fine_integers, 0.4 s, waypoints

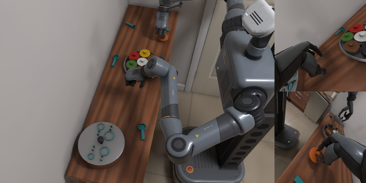R 360 -442 47, 1 0 -100, 22 98 0, 1, tips 15 33 123, 24 57 124, 6 44 70, -13 40 62. L 513 -45 115, 0 0 -100, -94 33 0, 29, tips 17 -15 124, 26 -77 125, 6 -43 75, -13 -40 66. Base. Camera 492 737 1209, 1 -56 -83, -100 -1 0
35968,-44250,4743,3419,31169,-46,132,1529,3285,12286,2444,5739,12427,560,4395,6976,-1322,4031,6162,51260,-4493,11523,-18145,25573,9,2913,1679,-1471,12354,2631,-7732,12477,560,-4337,7465,-1309,-3999,6638,0,0,0

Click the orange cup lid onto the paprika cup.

38634,-36118,7929,651,31415,-84,0,1877,4672,11856,2352,4447,11905,560,4397,6500,-1326,4133,5782,55785,4214,11754,-19467,24578,9,2911,1693,-1482,12356,2645,-7666,12471,560,-4339,7478,-1321,-4025,6589,0,0,0
